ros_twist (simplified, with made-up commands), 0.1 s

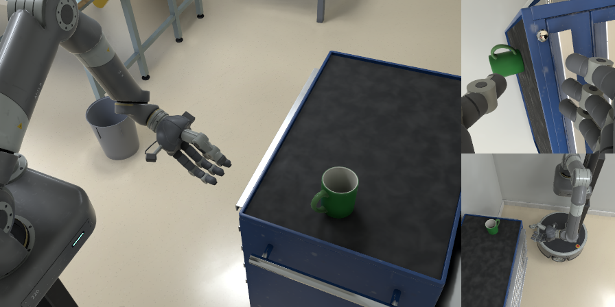R 265 463 143, 93 -16 -33, -28 25 -93, 64, tips 0 -49 176, 30 38 178, 0 38 178, -30 38 178. Camera 726 -226 1062, -35 58 -73, 90 43 -9

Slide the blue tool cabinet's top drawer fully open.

twist: {linear: {x: 0.068, y: 0.001, z: -0.193}, angular: {x: -0.49, y: -0.49, z: 0.59}}
gripper: {position: 0.058}
thumb: {thumb_x: 0.000, thumb_y: -0.070, thumb_z: 0.000}
index: {index_x: 0.000, index_y: 0.000, index_z: 0.000}
middle: {middle_x: 0.000, middle_y: 0.000, middle_z: 0.000}
ring: {ring_x: 0.000, ring_y: 0.000, ring_z: 0.000}
